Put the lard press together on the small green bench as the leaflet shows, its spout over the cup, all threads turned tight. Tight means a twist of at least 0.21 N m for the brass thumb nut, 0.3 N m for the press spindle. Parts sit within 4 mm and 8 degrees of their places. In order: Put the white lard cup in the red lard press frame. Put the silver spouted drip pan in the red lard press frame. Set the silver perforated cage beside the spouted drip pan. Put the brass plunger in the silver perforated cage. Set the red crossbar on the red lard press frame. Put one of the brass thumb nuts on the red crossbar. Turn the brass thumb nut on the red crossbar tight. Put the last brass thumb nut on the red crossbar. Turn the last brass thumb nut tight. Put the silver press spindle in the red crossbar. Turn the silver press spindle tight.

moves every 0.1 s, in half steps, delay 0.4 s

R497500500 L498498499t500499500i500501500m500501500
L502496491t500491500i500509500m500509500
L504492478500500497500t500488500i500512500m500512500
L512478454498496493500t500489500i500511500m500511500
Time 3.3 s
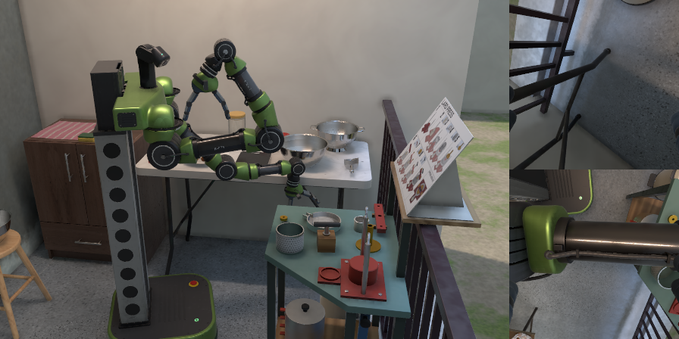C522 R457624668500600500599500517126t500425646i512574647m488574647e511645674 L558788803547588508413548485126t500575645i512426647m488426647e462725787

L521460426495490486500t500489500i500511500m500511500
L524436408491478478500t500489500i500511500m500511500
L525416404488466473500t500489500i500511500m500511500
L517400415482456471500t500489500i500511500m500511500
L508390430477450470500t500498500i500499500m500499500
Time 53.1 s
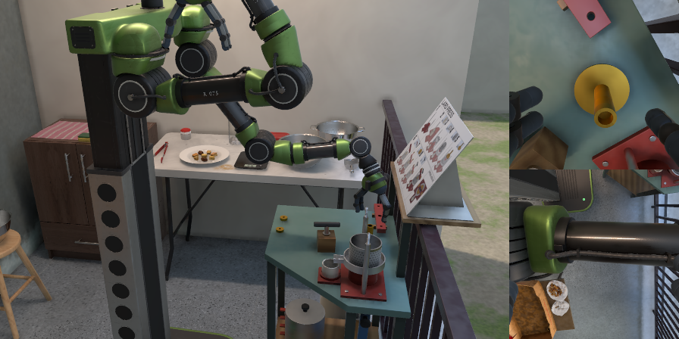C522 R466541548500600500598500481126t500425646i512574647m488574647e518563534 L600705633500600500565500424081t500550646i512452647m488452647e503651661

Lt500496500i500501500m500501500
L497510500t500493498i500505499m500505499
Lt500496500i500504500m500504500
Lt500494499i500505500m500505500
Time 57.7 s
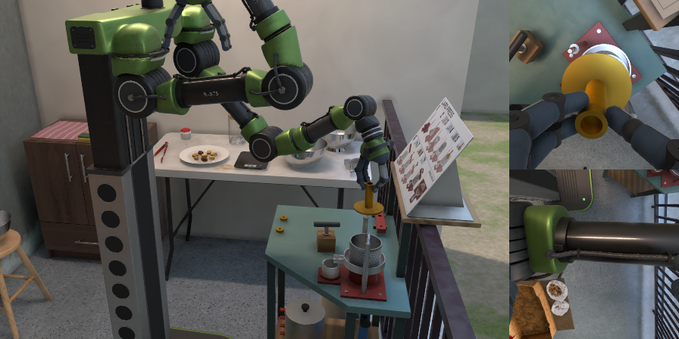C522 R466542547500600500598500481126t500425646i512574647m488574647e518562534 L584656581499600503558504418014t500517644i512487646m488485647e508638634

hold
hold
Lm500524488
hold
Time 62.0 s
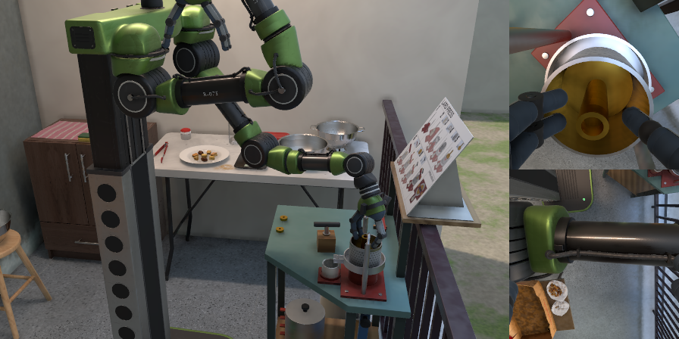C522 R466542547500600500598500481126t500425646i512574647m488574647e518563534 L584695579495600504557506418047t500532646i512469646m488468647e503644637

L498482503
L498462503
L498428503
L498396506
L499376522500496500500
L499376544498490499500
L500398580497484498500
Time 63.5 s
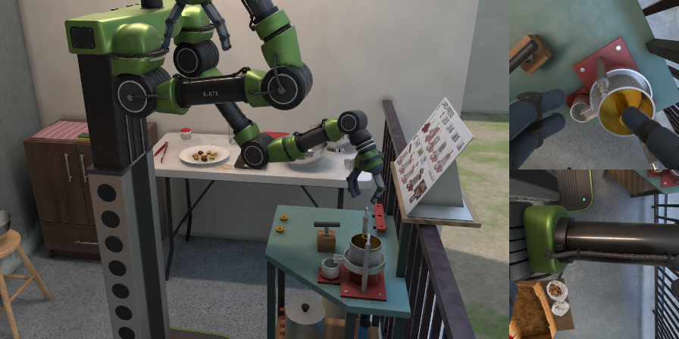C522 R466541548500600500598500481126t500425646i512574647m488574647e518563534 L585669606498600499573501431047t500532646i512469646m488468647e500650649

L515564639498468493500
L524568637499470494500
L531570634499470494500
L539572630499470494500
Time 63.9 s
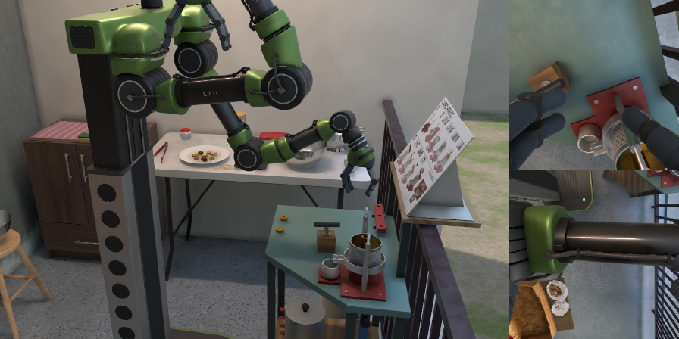C522 R466541548500600500598500481126t500425646i512574647m488574647e518563534 L585677629502600497583497445047t500532646i512469646m488468647e492657659

L546574628499470492500
L553574623499470492500
L557576621499472492500
L560574613500474493500
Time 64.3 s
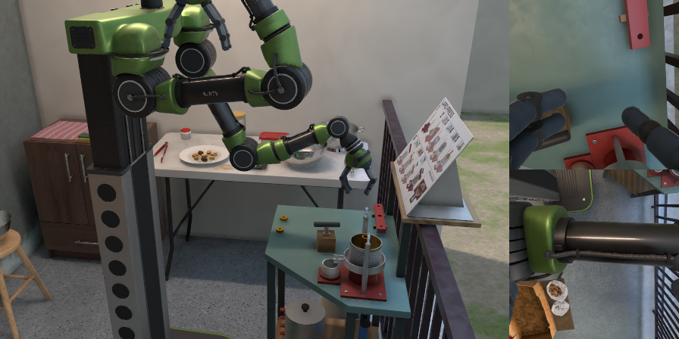C522 R466541548500600500598500481126t500425646i512574647m488574647e518563534 L590688650505600496591494460047t500532646i512469646m488468647e489659666

L560570603500476493500
L551556581502480494500
L538540559501484496500
L522522534
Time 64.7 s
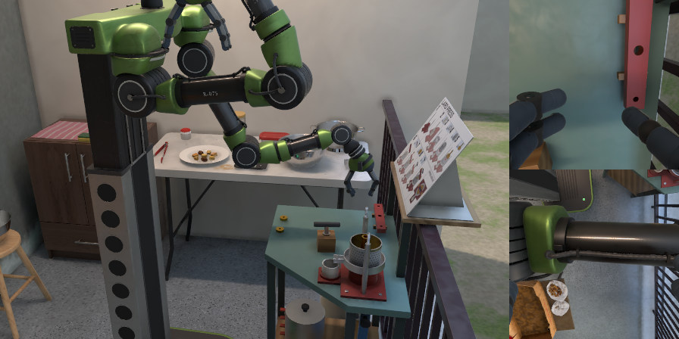C522 R466541548500600500598500481126t500425646i512574647m488574647e518563534 L599700669509600496596490474047t500532646i512469646m488468647e491658671

hold
hold
hold
hold
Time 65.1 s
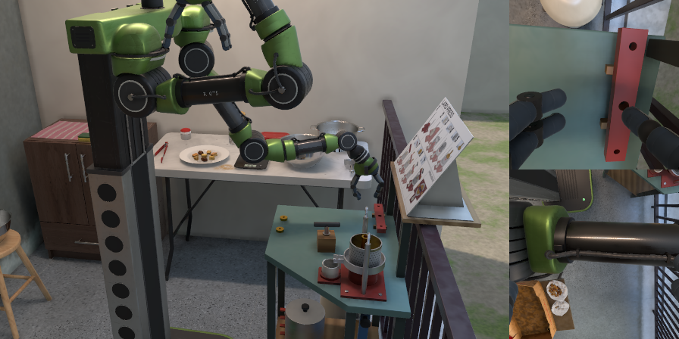C522 R466541548500600500598500481126t500425646i512574647m488574647e518563534 L606708680511599498598488484047t500532646i512469646m488468647e496655675

hold
hold
hold
L498500496
hold
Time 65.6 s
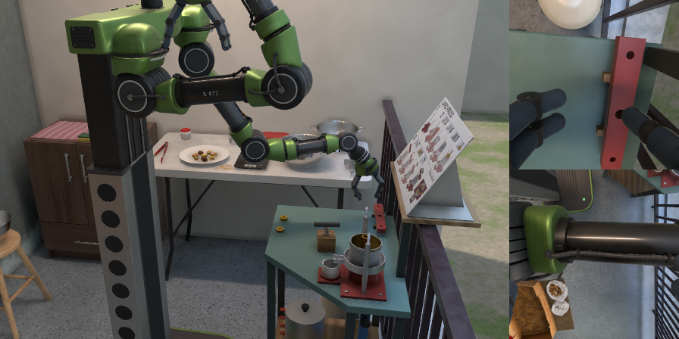C522 R466541548500600500598500481126t500425646i512574647m488574647e518563534 L607709681512599498598488484047t500532646i512469646m488468647e497655675

hold
L498498499
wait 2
L506504492
L516516482
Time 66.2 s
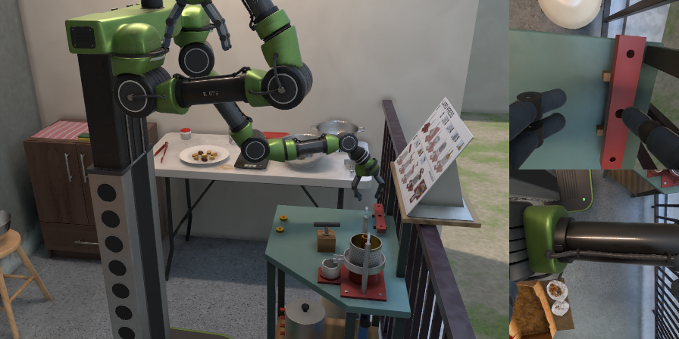C522 R466541548500600500598500481126t500425646i512574647m488574647e518563534 L607709680512599498598488484047t500532646i512469646m488468647e497655675

L536534462
L550554447
L551566446
L541570456
L525562471
L511548486
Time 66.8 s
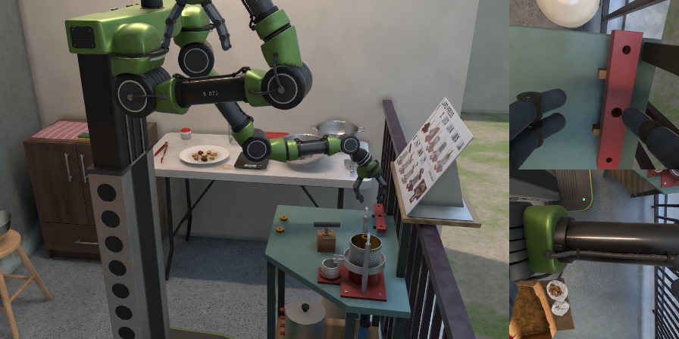C522 R466541548500600500598500481126t500425646i512574647m488574647e518563534 L610712677512599498598488484047t500532646i512469646m488468647e502652673

L500530493
L497514498
hold
hold
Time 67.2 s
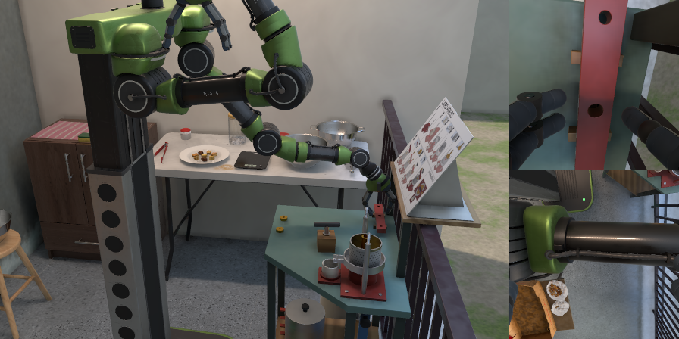C522 R466541548500600500598500481126t500425646i512574647m488574647e518563534 L617723671511599498598488484047t500532646i512469646m488468647e510645672

hold
Lt500495500i500504500m500505500
hold
Lt500494500i500505500m500505500
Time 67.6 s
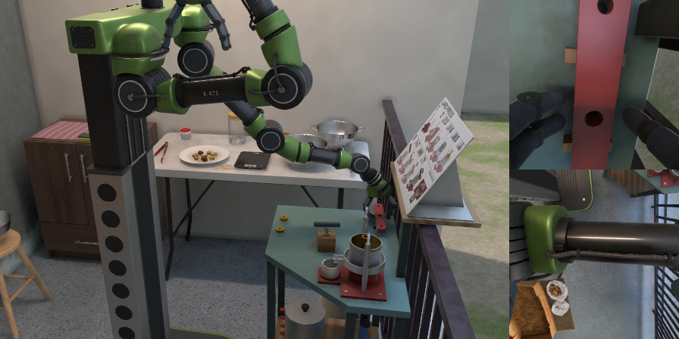C522 R466541548500600500598500481126t500425646i512574647m488574647e518563534 L617726670512599498598488484047t500532646i512469646m488468647e511644671

Lt500494500i500505500m500505500
Lt500494500i500504500m500505500
Lt500494500i500504500m500505500
Lt500494500i500504500m500501500
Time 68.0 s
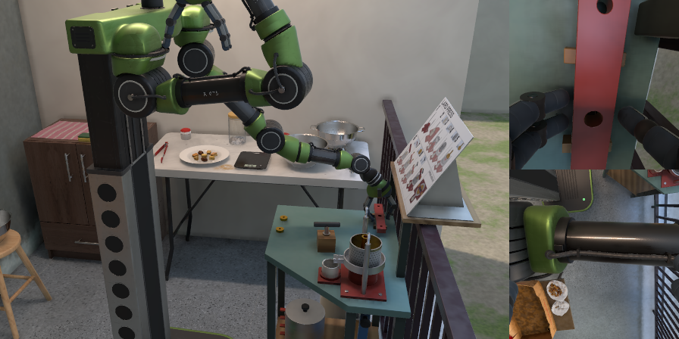C522 R466541548500600500598500481126t500425646i512574647m488574647e518563534 L617726670512599498598488484038t500528646i512472646m488473647e511644671

Lt500498499i500501500m500502499
Lt500487494i500509497m500511496
L497498500t500475488i500519493m500521492
L497496500t500467482i500526490m500527489
L497484500t500469484
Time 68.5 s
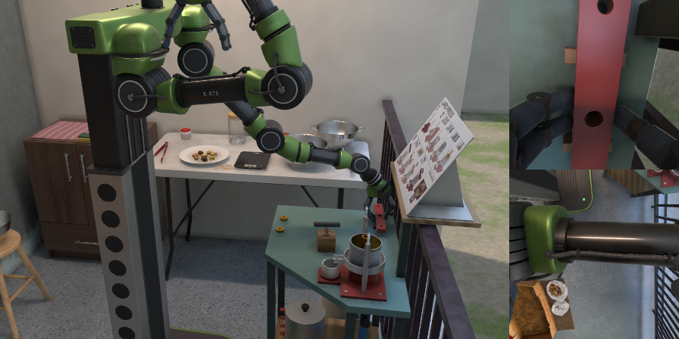C522 R466541548500600500598500481126t500425646i512574647m488574647e518563534 L617726670512599498598488484030t500522646i512476647m488475647e511644671

L494472501
L481456505
L463438509
L433424512
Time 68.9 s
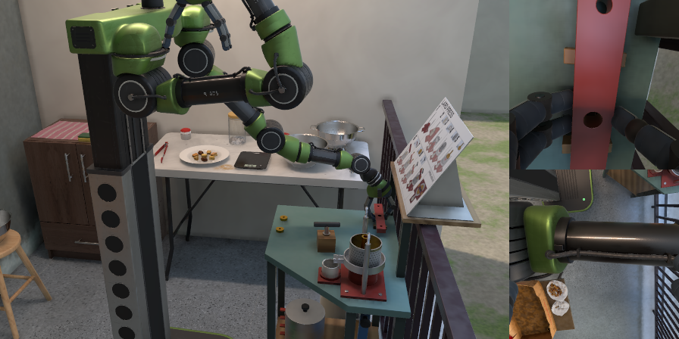C522 R466541548500600500598500481126t500425646i512574647m488574647e518563534 L617726670511599498598488484026t500520644i512477646m488477646e511644671

L412408514
L408400516
L414396520
L432392534500498503500
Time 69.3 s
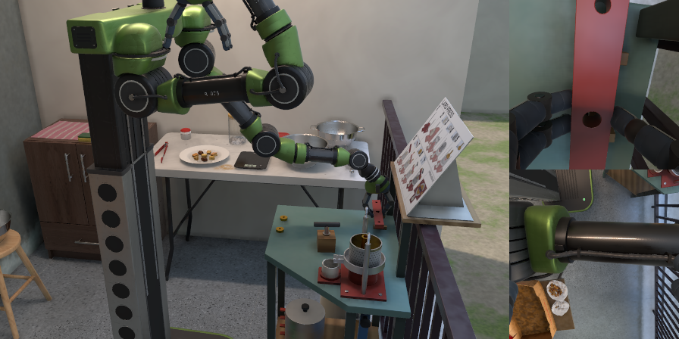C522 R467541548500600500598500481126t500425646i512574647m488574647e518562534 L613720671512599498598488484026t500519644i512476646m488477646e503651672

L452386547
L479384554
L505384556500498503500
L524382558
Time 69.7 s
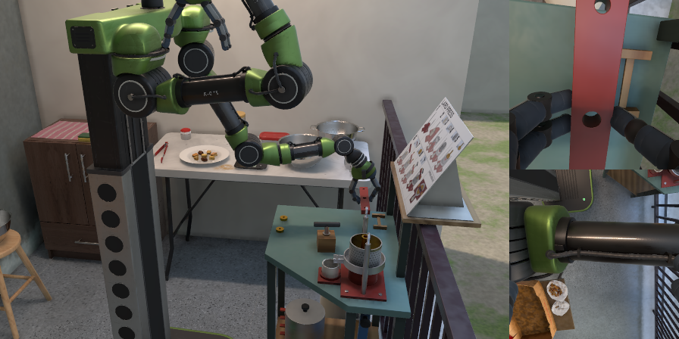C522 R466541548500600500598500481126t500425646i512574647m488574647e518563534 L600705674512599498598488484026t500519644i512476646m488477646e489659672

L535378559500498503500
L532376554500500503500
L522380547t500471486i500526489m500528489
L511402536
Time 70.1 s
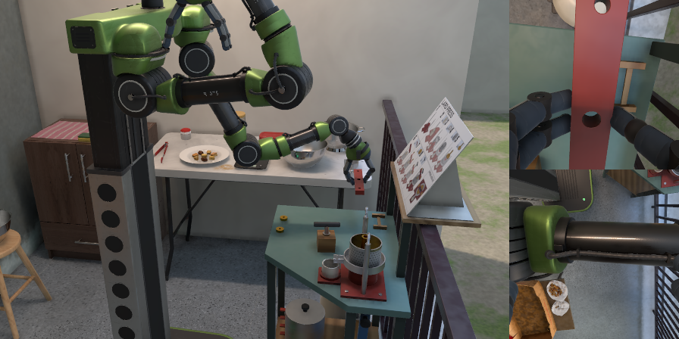C522 R466541548500600500598500481126t500425646i512574647m488574647e518563534 L598688683510599498598489485026t500519644i512476646m488477646e492657675

L502426524502502501500
L498454513
hold
hold
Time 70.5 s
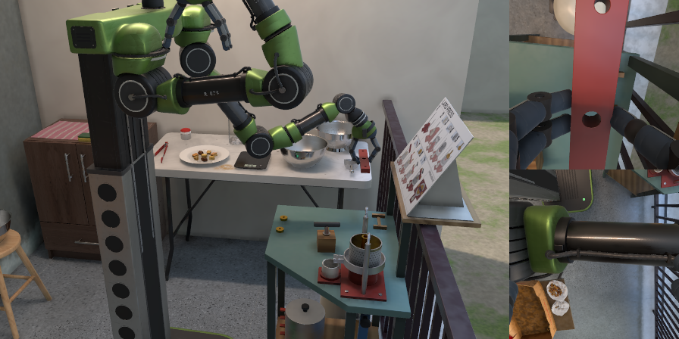C522 R467541548500600500598500481126t500425646i512574647m488574647e518563534 L603671691509600498598491486026t500519644i512476646m488477646e502651679

hold
hold
hold
hold
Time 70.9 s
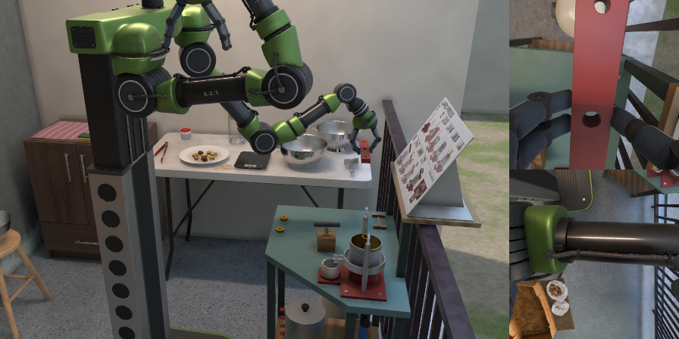C522 R466541548500600500598500481126t500425646i512574647m488574647e518562534 L603666693509600499598491485026t500519644i512476646m488477646e504649681

hold
hold
L495492496
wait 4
B500498500
B500492500
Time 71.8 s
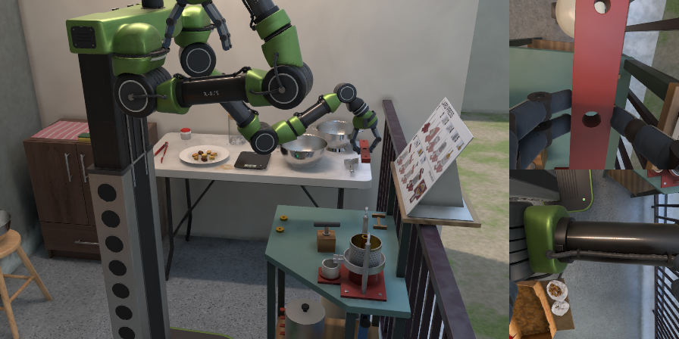C522 R466541548500600500598500481126t500425646i512574647m488574647e518563534 L603666692509600499598491485026t500519644i512476646m488477646e504649680

Lt500472487i500527489 B499483500
B499473500
B498464500
B498456500
L495490494 B497449500
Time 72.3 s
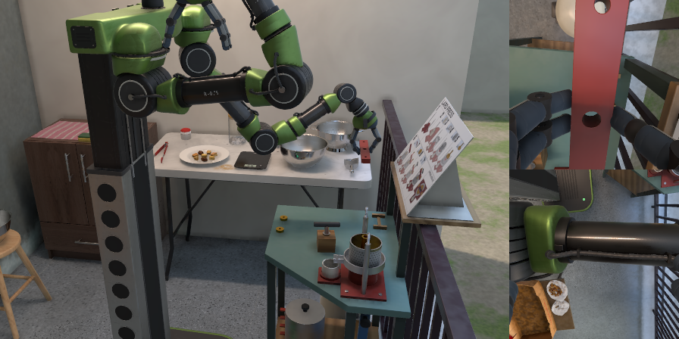C522 R466541548500600499598500481126t500425646i512574647m488574647e517563530 L603666691509600498598491485026t500519644i512476646m488477646e503649677

B498442499
B497437499
B497433500
B497430500
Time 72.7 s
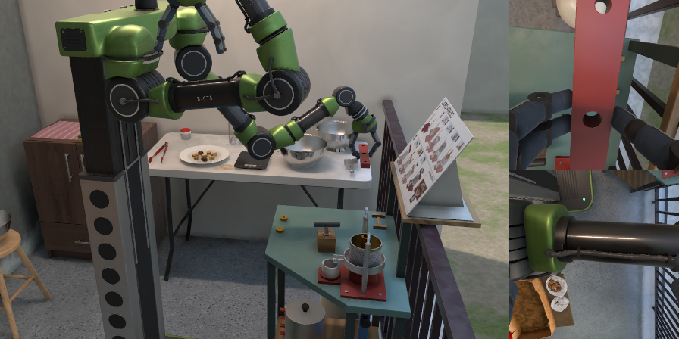C522 R462541531500600500598500481126t500425646i512574647m488574647e513563513 L599666676509600499598491485026t500520644i512477646m488477646e499649661

B497428500
B497427499
B497428500
B497430500
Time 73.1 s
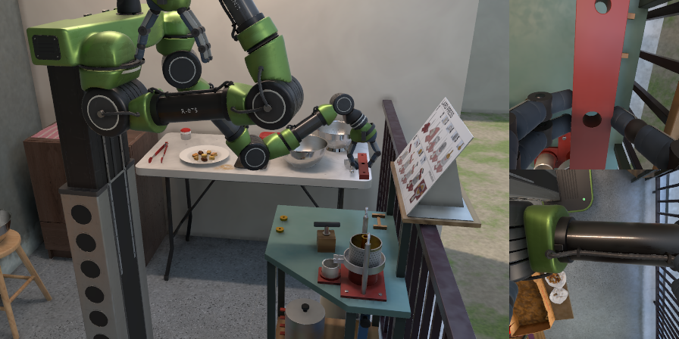C522 R456541506500600500598500481126t500425646i512574647m488574647e507563488 L593666651509600499598491485026t500520644i512477646m488477646e493649635

B497433500
B497437499
B497443499
B498450500
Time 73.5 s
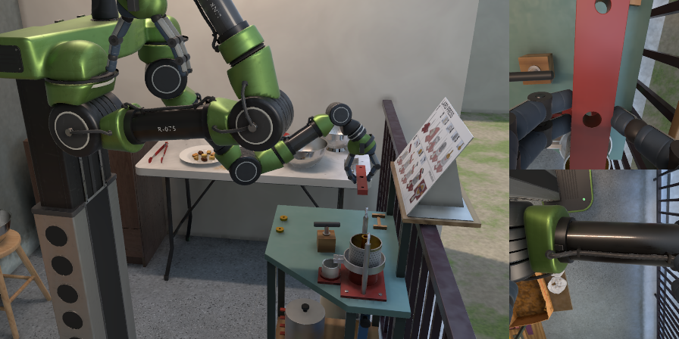C522 R449541477500600500598500481126t500425646i512574647m488574647e500563459 L586666621509600499598491484026t500520644i512477646m488477646e486649606

B498457500
B499465500
B499474500
Lt500472487i500527488 B499483500
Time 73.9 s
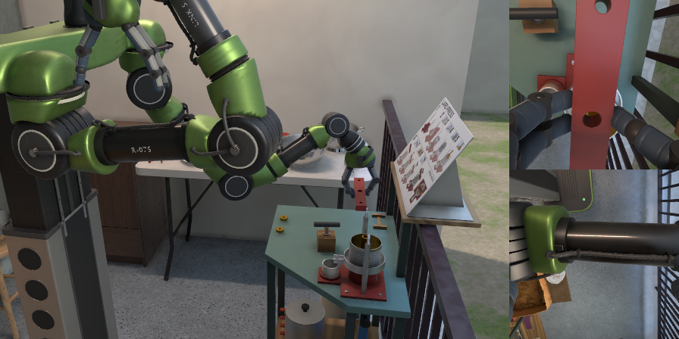C522 R443542452500600500598500481126t500425646i512574647m488574647e494563436 L580666596509600499598491484026t500520644i512477646m488477646e481649583

hold
hold
hold
hold
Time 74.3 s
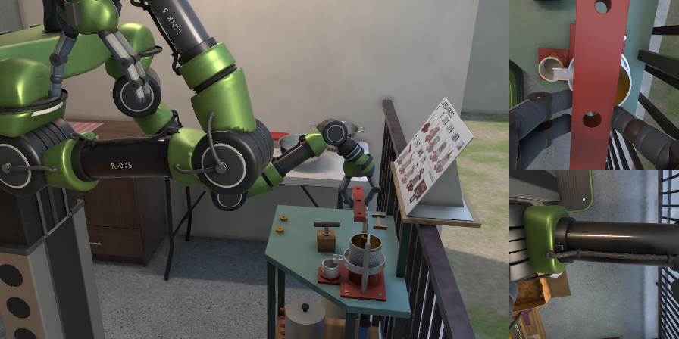C522 R440542438500600500598500481126t500425646i512574647m488574647e492563425 L577666583509600499598491484026t500520644i512477646m488477646e478649571

hold
hold
hold
hold
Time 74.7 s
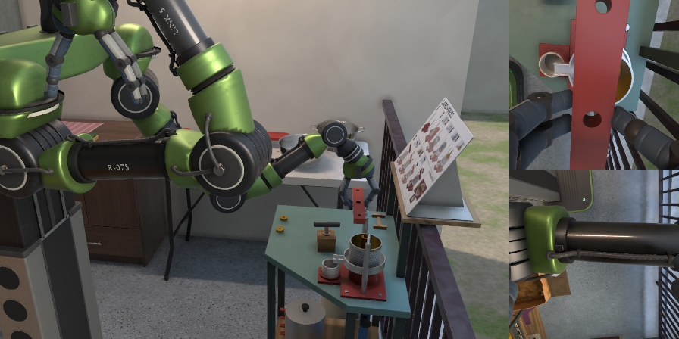C522 R440541439500600500598500481126t500425646i512574647m488574647e491563424 L577666583509600499598491484026t500520644i512477646m488477646e478649571

hold
hold
L506498495
L517504490500500503500
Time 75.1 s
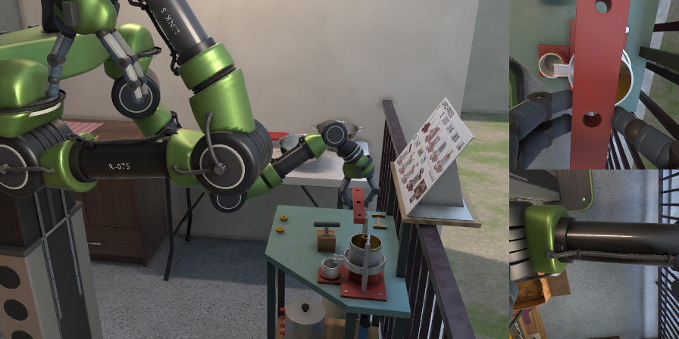C522 R440541439500600500598500481126t500425646i512574647m488574647e491563424 L577666582509600499598491484026t500520644i512477646m488477646e478649571

L530512483500502503500
L536520479501502506500
L532526481
L522526487
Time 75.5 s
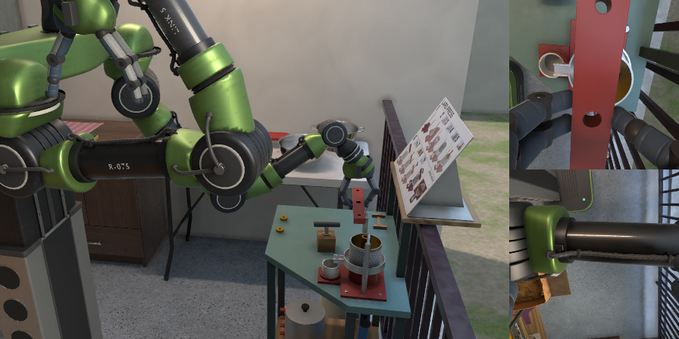C522 R440541439500600500598500481126t500425646i512574647m488574647e491563424 L577666583509600499598491484026t500520644i512477646m488477646e478649571

L509518494
hold
hold
hold
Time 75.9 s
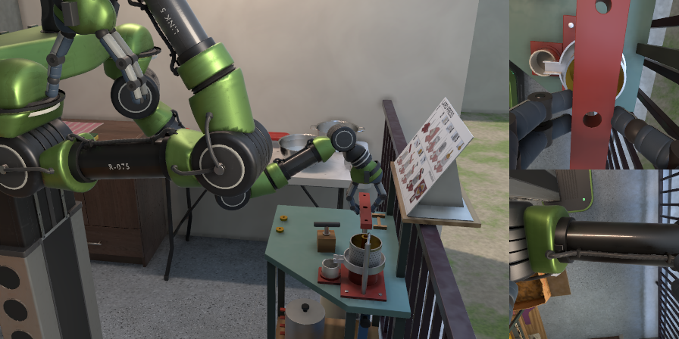C522 R440541439500600500598500481126t500425646i512574647m488574647e491563424 L583671580506600499598494483026t500520644i512477646m488477646e482646570

hold
hold
hold
L497492498
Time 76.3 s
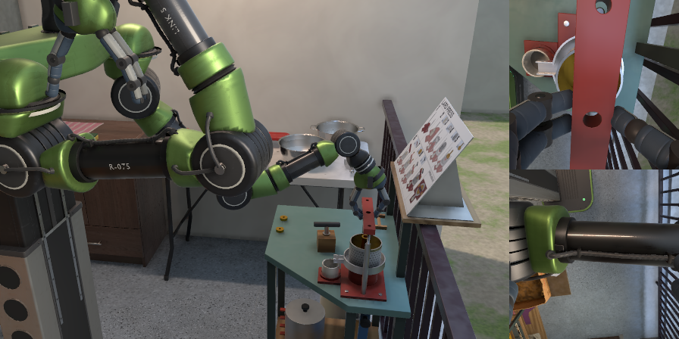C522 R440541439500600500598500481126t500425646i512574647m488574647e491562424 L584673580506600499598494483026t500520644i512477646m488477646e482646570

Lt500473488i500527487m500528488
L497490498
hold
hold
L498500499
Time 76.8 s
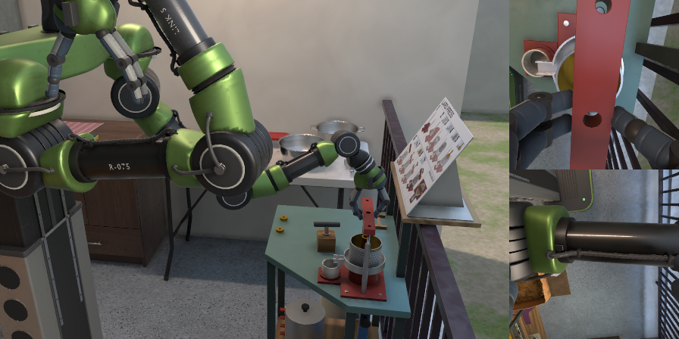C522 R440541439500600500598500481126t500425646i512574647m488574647e491563424 L584673579506600499598494483026t500520644i512477646m488477646e482646570

L498510499
L497522498
L497530498
L497536498
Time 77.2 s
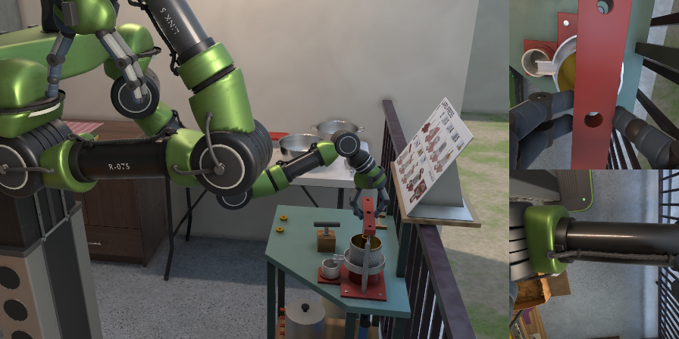C522 R440541439500600500598500481126t500425646i512574647m488574647e491562424 L584673579506600499598494483026t500521645i512478646m488478646e482646570

L497538498
L498532499
L498522499
L498510499
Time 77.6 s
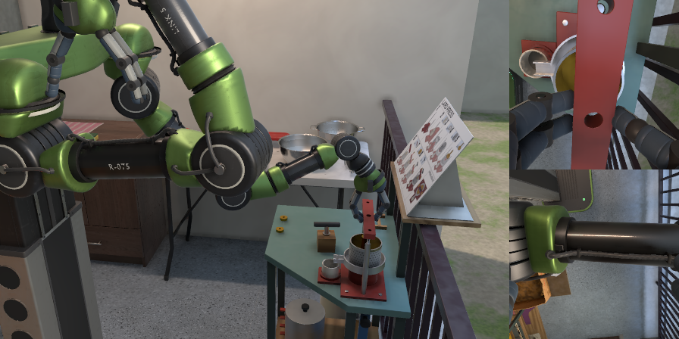C522 R440541439500600500598500481126t500425646i512574647m488574647e491562424 L584677579506600499598494483026t500521645i512478645m488478646e481647570

hold
hold
hold
hold
